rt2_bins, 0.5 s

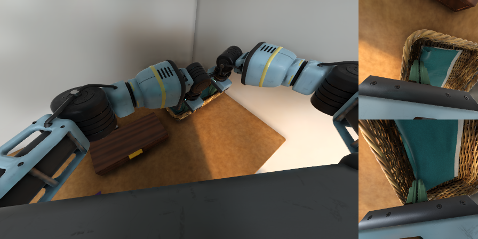R 655 -229 33, 22 6 -97, 85 48 22, 2. L 560 -81 33, 19 11 -98, 84 49 22, 2. Base. Head -7 56. Camera 189 -9 506, 55 -7 -83, -12 -99 0

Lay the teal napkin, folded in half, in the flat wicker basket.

0 126 127 128 130 125 128 207 126 127 128 130 127 128 208 128 128 128 128 128
